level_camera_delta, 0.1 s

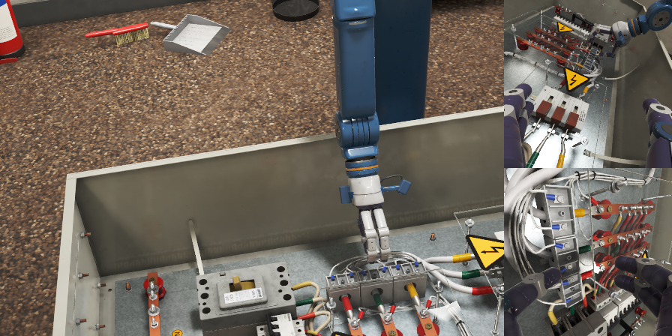R 129 1023 1003, 7 82 -56, 9 -57 -82, 59, tips 0 -39 138, 12 38 139, -12 38 139. L 491 887 1057, -84 52 -14, -34 -31 89, 126, tips 0 75 145, 12 -74 147, -12 -74 147. Camera 1668, -6 62 78, 100 9 0

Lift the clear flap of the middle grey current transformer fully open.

R500523501500500500501t500500500i500500500m500500500 L500500500
